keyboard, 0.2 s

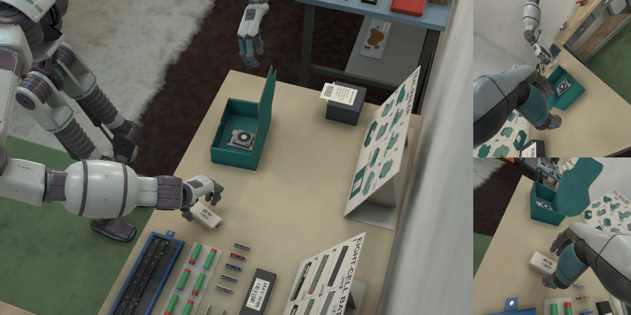R -151 1457 943, 1 100 0, 68 0 73, 63, tips 21 16 153, 30 99 155, 6 100 154. L 23 1341 1465, 21 95 -23, 37 14 92, 57, tips 21 -19 154, 29 -96 155, 6 -96 155. Base. Camera 2352, -2 79 61, 100 3 0

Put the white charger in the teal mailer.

R> d8 f31 w6 e1 x1
